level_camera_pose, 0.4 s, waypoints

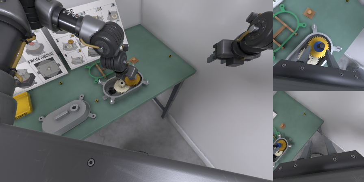R 308 340 360, 4 86 50, 100 0 -9, 41. L -35 495 417, 21 88 42, 89 1 -46, 49. Base. Head 11 57. Camera 595, 0 84 54, 100 0 0
R577585340504586550600500491041 L491624354521588542589501454049 B500500500 E500500

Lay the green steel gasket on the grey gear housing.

R577585340504587550600500491041 L478609360519595526580501440065 B500500499
